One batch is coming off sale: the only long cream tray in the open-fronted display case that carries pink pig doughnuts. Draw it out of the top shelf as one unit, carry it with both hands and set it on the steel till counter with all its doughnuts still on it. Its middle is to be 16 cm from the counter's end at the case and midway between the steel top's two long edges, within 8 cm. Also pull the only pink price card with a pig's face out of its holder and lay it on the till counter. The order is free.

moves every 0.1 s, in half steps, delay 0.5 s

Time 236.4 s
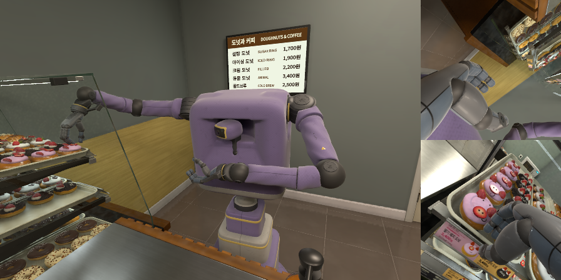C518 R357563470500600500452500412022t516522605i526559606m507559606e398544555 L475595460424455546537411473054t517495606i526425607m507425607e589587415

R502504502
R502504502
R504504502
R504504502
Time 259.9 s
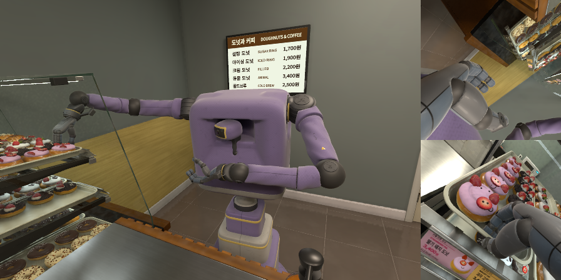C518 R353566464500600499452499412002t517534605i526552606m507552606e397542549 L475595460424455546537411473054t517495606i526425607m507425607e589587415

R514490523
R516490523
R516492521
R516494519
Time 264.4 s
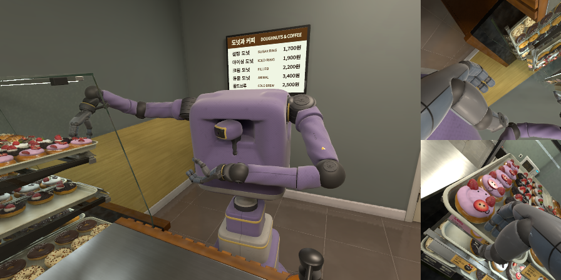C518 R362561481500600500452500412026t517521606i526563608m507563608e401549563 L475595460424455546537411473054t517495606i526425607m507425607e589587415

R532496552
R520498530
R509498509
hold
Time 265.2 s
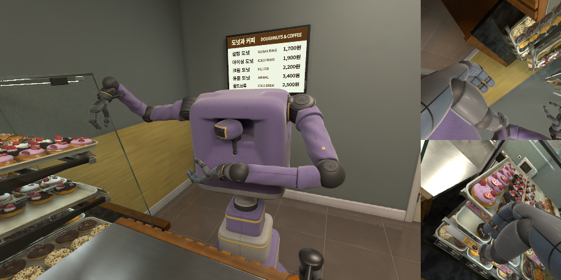C518 R373554501500600500452500412022t517521606i526559607m507559607e408557573 L476595460424455546537411473054t517495606i526425607m507425607e589587415

R504468502e507448517 L504470502e503484512
R504460502e507440517 L502462502e503476514
R504450502e505436514 L502454502e503468512
R502446502e503436510 L502448502e501462510
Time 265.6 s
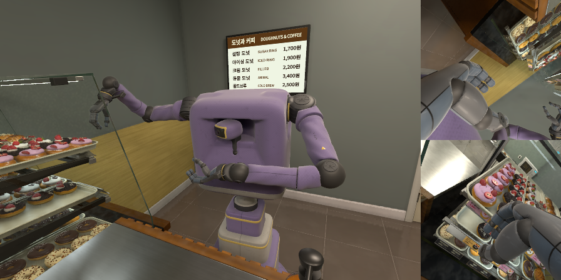C518 R372554501500600500452500412022t517521606i526559607m507559607e408556574 L475595460424454546537411473054t517495606i526425607m507425607e589587415

R502448502e503440508 L502450502e503464510
R504454502e503444508 L502456502e503468512
R504458502e503448508 L504458502e503470512
R502456500e502448506 L504456502e503468510
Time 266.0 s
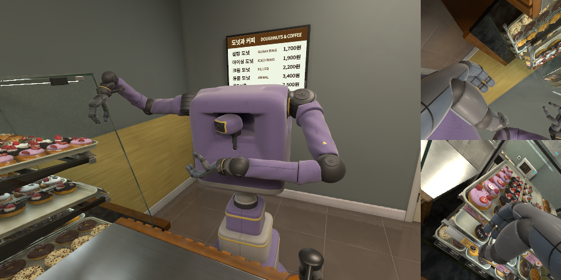C518 R373545501501600500452500412022t517521606i526559607m507559607e410543577 L476586460424455546537411473054t517495606i526425607m507425607e590581417

R502458502500502502500e502452506 L502460502e501470510
R504460502e502454506 L502462500e501470512
R504460502e502450506 L504460502e503468512
R504456500e502446506 L504456502e503464510
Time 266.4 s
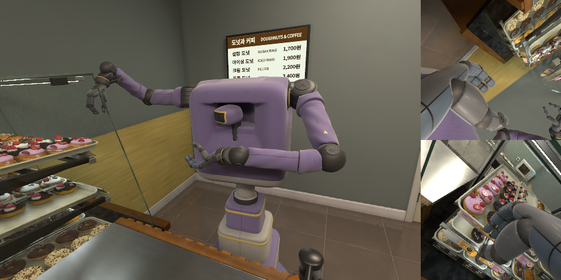C518 R373535501501600500452500412022t517521606i526559607m507559607e410530579 L475576461424454546537411473054t517495606i526425607m507425607e590573420

R502452500e502444504 L502454500e501462508
R502454502e502446504 L502456500e501464508
R504456502e502450504 L502458502e501466508
R504456502e502450504 L504458502e501468508
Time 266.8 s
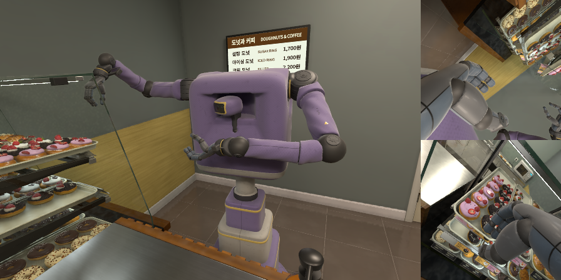C518 R373527501500600500452500412022t517521606i526559607m507559607e411519580 L475568461424454546537411473054t517495606i526425607m507425607e591566422

R504456502e502450504 L504458502e501466508
R504458502e502448504 L504458502e501466508
R504458500e504446504 L502458502e501468508
R502460500e504448504 L502462502e501472510
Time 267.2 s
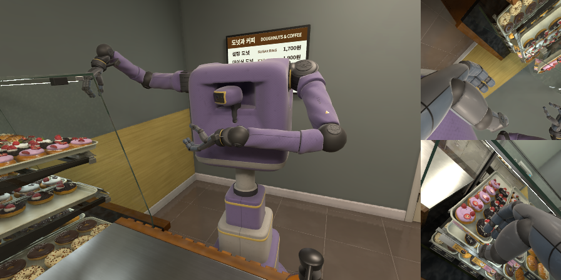C518 R372517501500600500452500412022t517521606i526559607m507559607e412508582 L475558460424455546537411473054t517495606i526425607m507425607e591558424

R502466502e507448507 L502468500e501474514
R504476502e507454507 L504478500e501482514
Re504472506 L504490502e501496508
Le498504502
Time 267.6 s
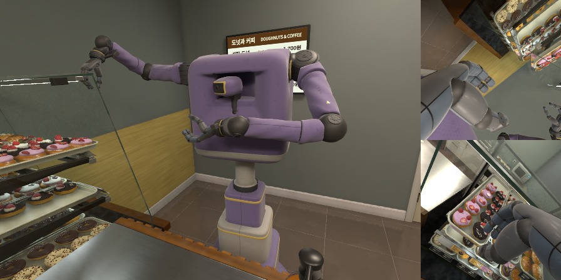C518 R373509500500600500452500412022t517521606i526559607m507559607e412496583 L475550461424454546537411473054t517495606i526425607m507425607e592550425

hold
hold
hold
hold
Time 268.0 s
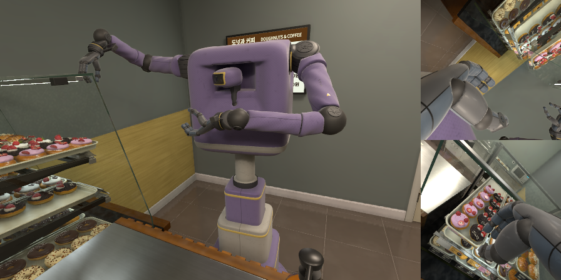C518 R373504501500600500452500412022t517521606i526559607m507559607e414486584 L476545460424454546537411473054t517495606i526425607m507425607e592547428

R502496502
R500500500500500502500
R498504498502500506500
R496508496503500508500
R492512497503500510500e500492498
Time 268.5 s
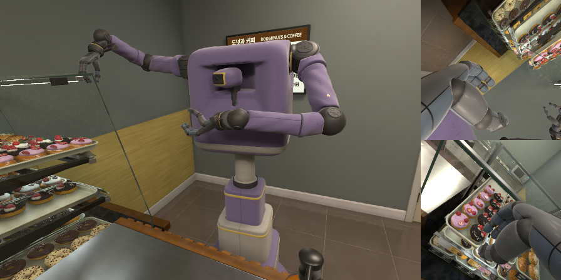C518 R373504500500600500452500412022t517521606i526559607m507559607e414487584 L475545460424454546537411473054t517495606i526425607m507425607e592547428

R490514495505500514500e500490498
R488518495505500516500e500492498
R485522493505498518500e500488496
R485524491508498519500e500486496
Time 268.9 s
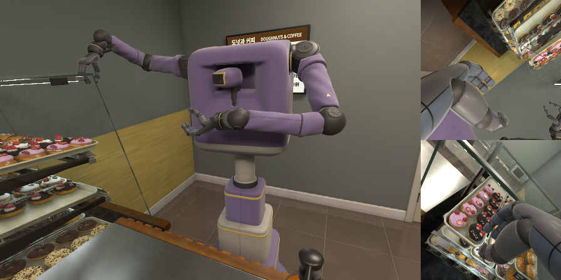C518 R371506500497600501452499412022t517521606i526559607m507559607e414487584 L475545460424454546537411473054t517495606i526425607m507425607e592547428

R485526491508496521500e498490494
R485530491508494523500e498490494
R485530493510490525500e500484494
R487530493510488527500e500484494
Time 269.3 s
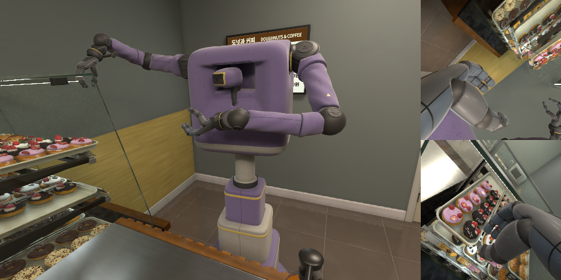C518 R367511498486599505452497412022t517521606i526559607m507559607e414484584 L475545460424454546537411473054t517495606i526425607m507425607e592547428

R489530493512486529500e497486490
R492530495514482529500e499482492
R494530498514480529500e502480494
R496526500516478529500e499482490
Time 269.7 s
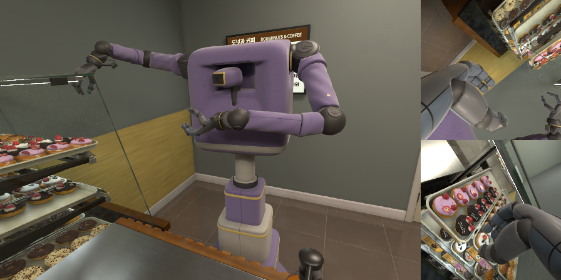C518 R363518496468594510457496410022t517521606i526559607m507559607e414481583 L475545460424454546537411473054t517495606i526425607m507425607e592547428

R496526500518476529500e499478490
R498524502520476528500e499476486
R502520504522474530500e501474488
R504518504522470530500e501476486
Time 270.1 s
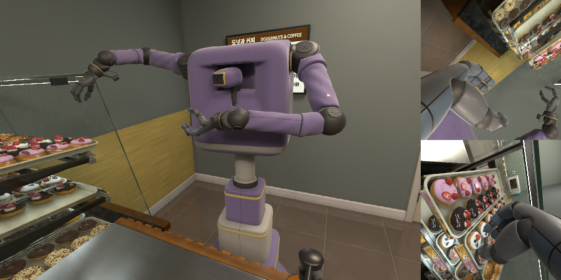C518 R359525495447584514470497404022t517521606i526559607m507559607e414477581 L475545460424454546537411473054t517495606i526425607m507425607e592547428

R506518506524468528500e503470486
R508518505526468528500e501472482
R508514505528466528500e500472480
R508512505530466528500e500472478
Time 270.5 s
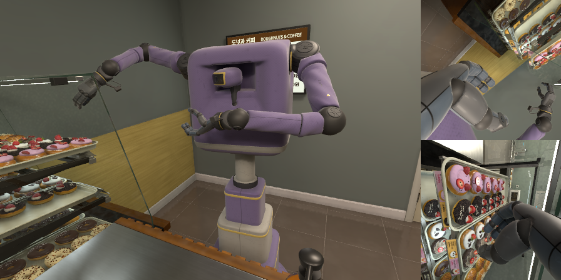C518 R358531495427567514489508401022t517521606i526559607m507559607e414472579 L475545460424454546537411473054t517495606i526425607m507425607e592547428

R511512507530466530500e500472476
R509508507530466530500e500472474
R505502508531466532500e502472472
R502496504529468532500e502472470
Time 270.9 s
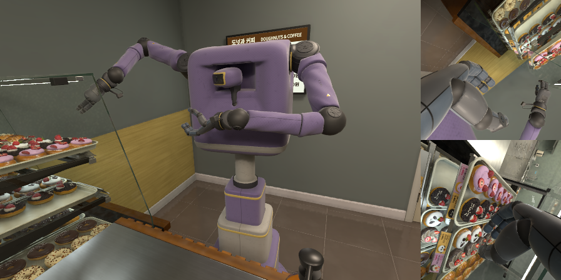C518 R358535496412548505510527404022t517521606i526559607m507559607e415465575 L475545460424454546537411473054t517495606i526425607m507425607e592547428

R500490500527468534500e501474468
R498484496525468536500e501474468
R499478492523468538500e501476468
R501472488519468539500e501478466
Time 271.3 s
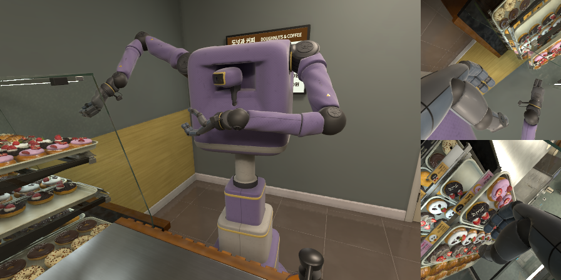C518 R359537497404528489524553419022t517521606i526559607m507559607e415459570 L475545460424454546537411473054t517495606i526425607m507425607e592547428

R505472482517464539500e501478464
R510472475515462537500e501480464
R516474473513462533500e501482464
R522478472513462531500e501484464
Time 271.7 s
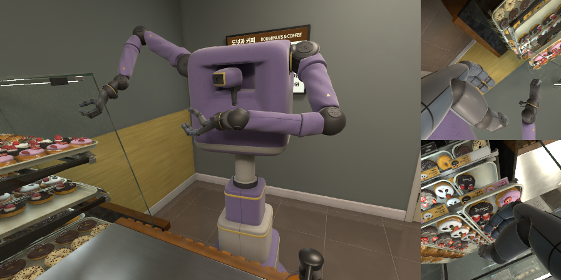C518 R358534496405505469525574437022t517521606i526559607m507559607e415453563 L475545460424454546537411473054t517495606i526425607m507425607e592547428

R526484474512460527500e501486462
R528492478512460521500e501488460
R531502484511462515500e499492460
R533510489513462511500e497494460
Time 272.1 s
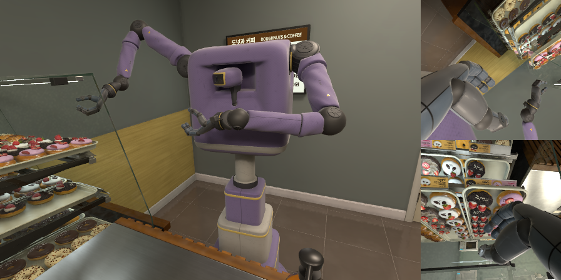C518 R360528490419486444518586453022t517521606i526559607m507559607e416449555 L475545460424454546537411473054t517495606i526425607m507425607e592547428

R530516498515464507500e499496460
R529520506516468501500e499498460
R525526514518472497500e499500460
R522528522521474492500e497502460
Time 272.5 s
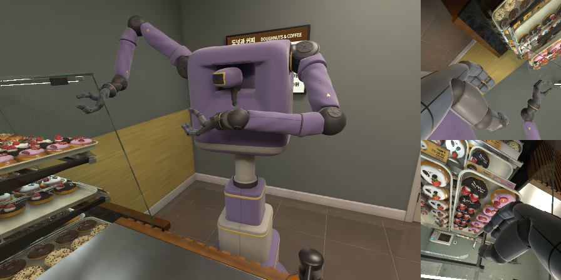C518 R366527484442480421515593465022t517521606i526559607m507559607e416446547 L475545460424454546537411473054t517495606i526425607m507425607e592547428

R516530531523476490500e497504460
R513530535525480488500
R511532541527484486500
R509528543527488488500
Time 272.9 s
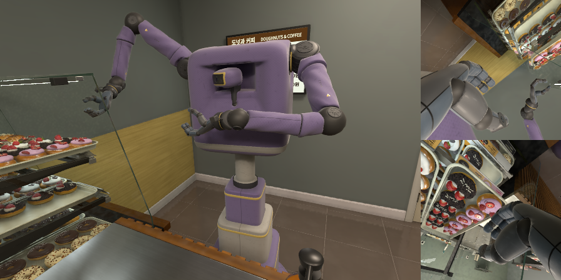C518 R372532485464490407521596482022t517521606i526559607m507559607e416445538 L475545460424454546537411473054t517495606i526425607m507425607e592547428

R508524546527490488500
R508520546527492486500
R505516544525492488500
R503514542523494490500e496510478
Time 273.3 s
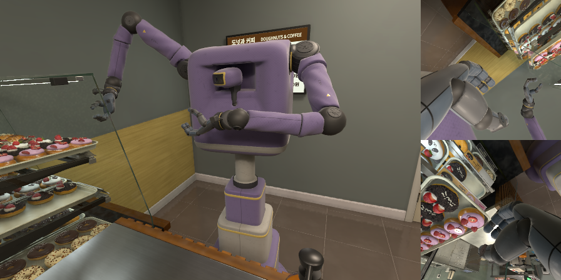C518 R375540492479511403531595504022t517521606i526559607m507559607e415446530 L475545460424454546537411473054t517495606i526425607m507425607e592547428

R503512540523496490500e497508482
R503508536521498490500e499508482
R502504530517498493500e499508484
R502502526514498495500
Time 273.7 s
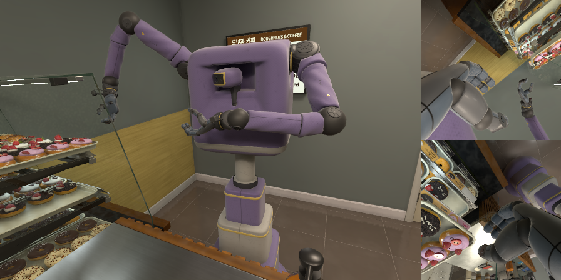C518 R376546502488532406540588525022t517521606i526559607m507559607e415448523 L475545460424454546537411473054t517495606i526425607m507425607e592547428

R504500520512498497500
R503500514508500497500
R503498510504500498500
R504498506502500500500
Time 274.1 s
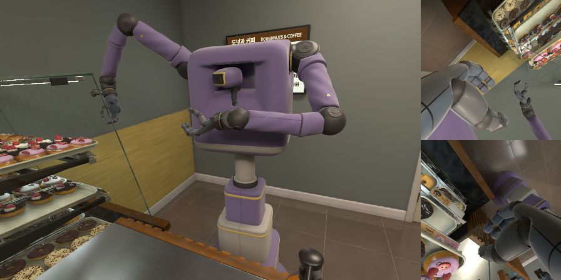C518 R376549510493547412545580539022t517521606i526559607m507559607e414450520 L475545460424454546537411473054t517495606i526425607m507425607e592547428

hold
hold
hold
hold
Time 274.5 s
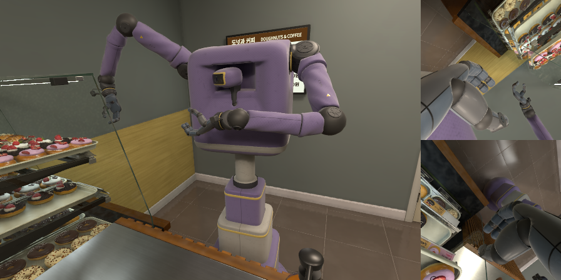C518 R376550514495553415547576545022t517521606i526559607m507559607e414451518 L475545460424454546537411473054t517495606i526425607m507425607e592547428

hold
hold
R504496500
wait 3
R491500489e495502510
R480502474e491504517
R470508456e487512515
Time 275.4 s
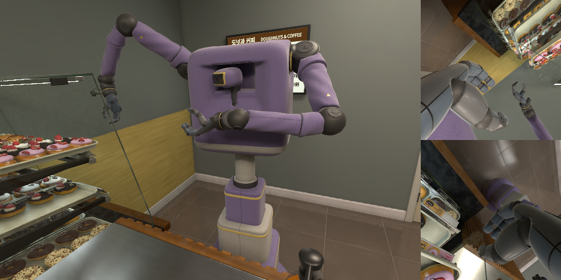C518 R376550513495553415547576545022t517521606i526559607m507559607e414451517 L475545460424454546537411473054t517495606i526425607m507425607e592547428

R463514443e482524505
R465518437500500500500e480532500
R471522434e481534491
R475526434e482540477
R479528437500500500500e482542479
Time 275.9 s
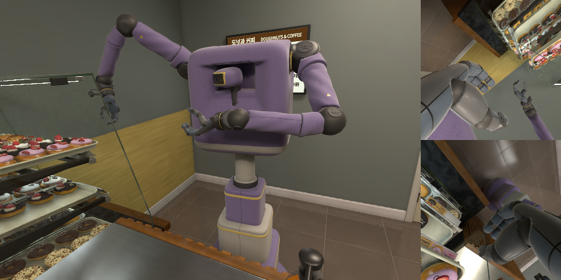C518 R373551509495553415547576545022t517521606i526559607m507559607e413452520 L475545460424454546537411473054t517495606i526425607m507425607e592547428

R488526449e485534491
R499518466e491524493
R505508484
hold
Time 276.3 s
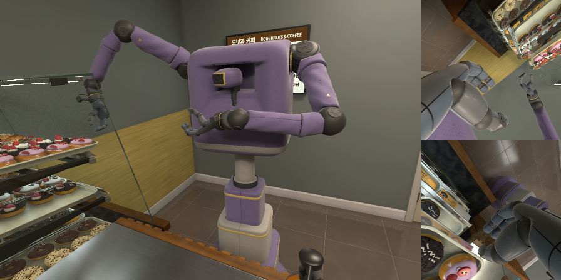C518 R364557493495553415547576545022t517521606i526559607m507559607e408459518 L475545460424454546537411473054t517495606i526425607m507425607e592547428

hold
hold
hold
hold
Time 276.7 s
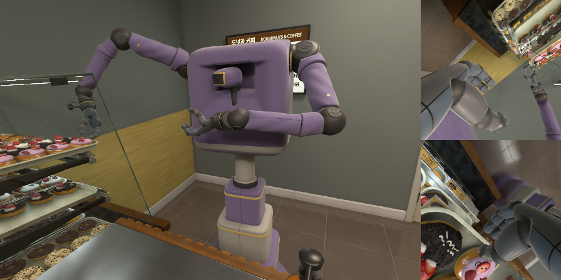C518 R361562485495553416547576545022t517521606i526559607m507559607e406465516 L475545460424454546537411473054t517495606i526425607m507425607e592547428

R502506500
R500514498
R499514492
R501510486
R503508484
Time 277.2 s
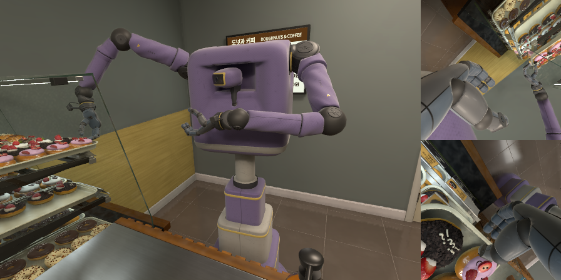C518 R362562484495553415547576545022t517521606i526559607m507559607e406465516 L475545460424454546537411473054t517495606i526425607m507425607e592547428

R505504486t500505500i500495500m500495500
R503502490
R503502492t500505500i500495500m500495500
Rt500505500i500499500m500494500
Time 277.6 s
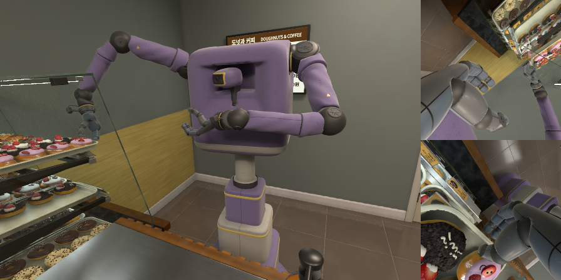C518 R361565482495553416547576545022t517521606i526559607m507559607e405468515 L475545460424454546537411473054t517495606i526425607m507425607e592547428

Rt500505500m500499500
Rt500505500i500501500
Rt500505500
Rt500505500
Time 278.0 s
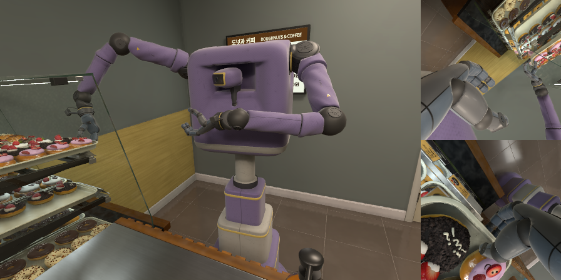C518 R361567480495553416547576545013t517526606i526555607m507555607e405470513 L475545460424454546537411473054t517495606i526425607m507425607e592547428

R502496498t500504500i500499500
Rt500506497i500495498m500497499
hold
Rt500504498
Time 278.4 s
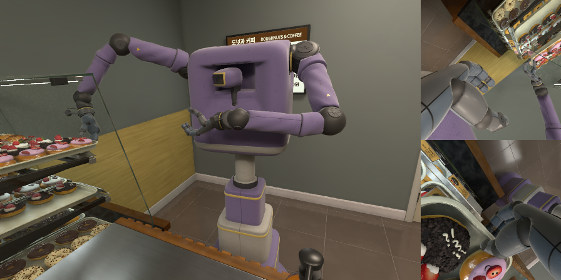C518 R361567480495554416547576545007t517531606i526554607m507554607e405470513 L475545460424454546537411473054t517495606i526425607m507425607e592547428

Ri500495498
Rt500505498i500495498m500497499
Rt501506498i500494498
R502494498t501507497
R502488500t501508497i500493498m500497499
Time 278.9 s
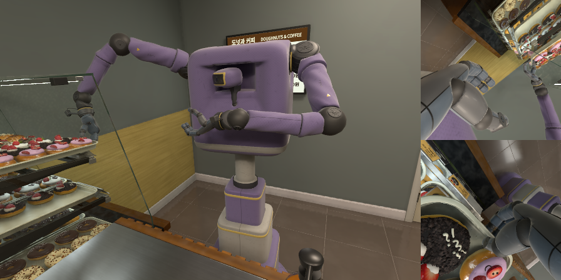C518 R361567480495554416547576546002t517535605i526553606m507553606e405470513 L475545460424454546537411473054t517495606i526425607m507425607e592547428

R504482502t501509497i500492497m500496499
R510480505i500491497
R519482513t500509496i500490496m500494498
R532484526500502500500
R543488541502504500500t500512495i500489496
R548488546502504500500
R554494554t499515494i500489495m500494498
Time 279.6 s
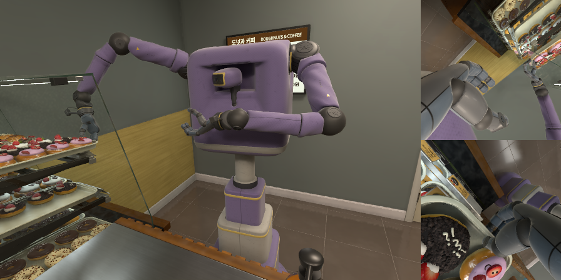C518 R361566480495554416547576545002t518536605i526554606m507554606e406468513 L475545460424454546537411473054t517495606i526425607m507425607e592547428

R559500558500504500500t500517493m500495498
R561500555t500518492i500489495 Lt500499500i500501500m500501500
R561502555498504500500 L498496506
R560502553498504500500t500519491i500487494m500494497 L491496509500498500500
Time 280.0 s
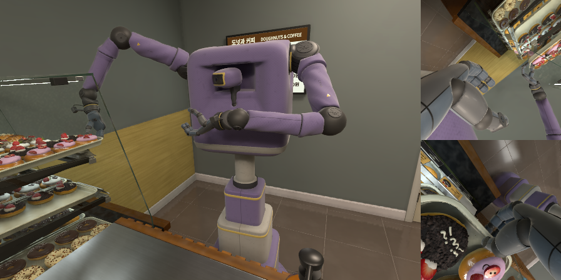C518 R369564486493555416548575545002t518534605i526552606m507552606e408461516 L475545460424454546537411473054t517495606i526425607m507425607e592547428

R559504556498504500500e502484552 L483498513
R555504556498502502500t501520490i500486493m500493497e500488556 L479496516
R555506556498502502500e500494554 L477496518498498498500
R554508554t501521490i500485493e500498554 L477496518
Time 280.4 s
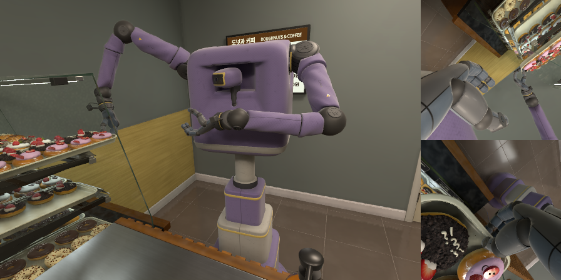C518 R381565496491555417550575544002t518535605i526552606m507552606e410455524 L475545461424454546537411473053t517494606i526425607m507425607e592547428

R556508554498500502500t501522489i500484492m500492497 L477496518
R557510558498500502500t501524488 L477496518
R557508562 L477496518500498500500
R553504564t501526487i500484492 L478496520
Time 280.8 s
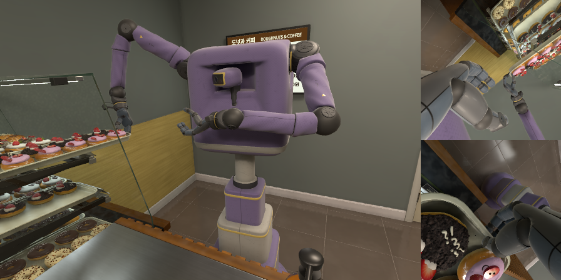C518 R392567507489554417550575543001t518535604i526552606m507552606e410453535 L470545464423455545537411474053t517494606i526426607m507426607e586546427

R549498562500498500500 L477498518500498498500
R549496564500496500500t502527486i500483491m500492497 L477496518
R545494565500496502500 L477496518
R543492567500496500500t502528484i500482490m500491496 L477496518498498500500
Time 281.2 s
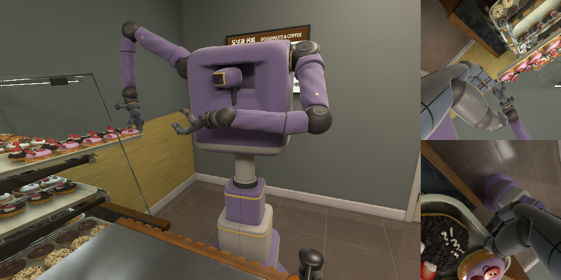C518 R403569518489554416550576542000t518535605i526551605m507550605e411453547 L464545467422456545537410475053t517494606i526426607m507426607e579545428

R541490567500496500500 L477496518
R541488565502496500500t502529483i500481489m500490496 L477496516500498498500
R541486565502496500500e512494521 L479496518
R537486565500496500500 L479496518500498498500
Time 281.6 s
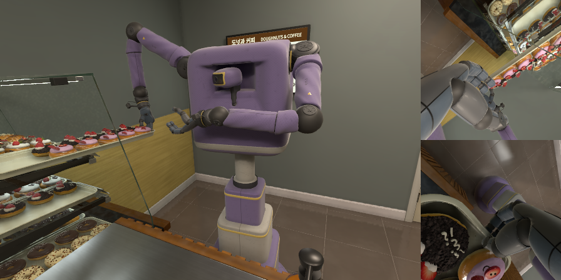C518 R413570530491554416549575544000t518535605i526551605m507551605e413452554 L458545470422456544536410475053t517494606i526426607m507426607e573545429

R533486560500496502500 L477496518
R526486550500496502500 L477496516500498500500
R519486539500496500500 L483496513500498500500e477496508
R516488529 L491498511e482490501
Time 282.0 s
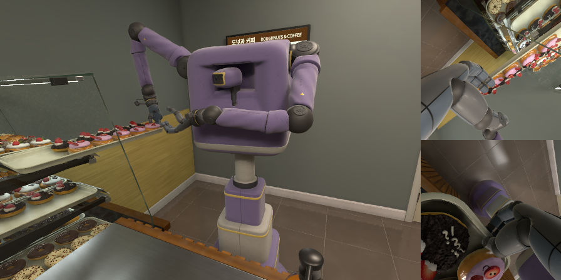C518 R421568543494556417549573547000t518535604i526551605m507551605e415451558 L452545474421457544535410476053t517494606i526426607m507426607e567545432

R511490517 L496498504
L502496504
hold
hold
